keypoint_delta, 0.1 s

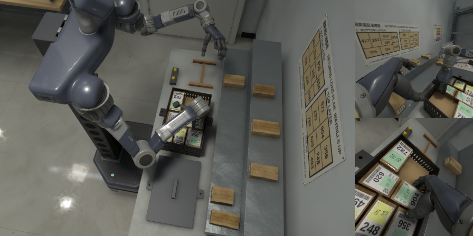R 91 1206 635, -6 96 -26, 21 27 94, 76, tips 15 2 124, 24 92 125, 7 92 125, -10 41 66, -22 39 60. L 164 1001 876, -13 70 -70, -72 42 56, 85, tips 14 3 125, 24 -97 126, 6 -97 126, -10 -40 66, -22 -39 59. Base. Camera 1312, 0 88 47, 100 0 0

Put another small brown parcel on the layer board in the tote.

R500500499501500503499498495t500500500i500500500m500500500r500500500l500500500 L502498492509503502499505504t501497500i500501500m500501500r500500500l500500500 B500500500
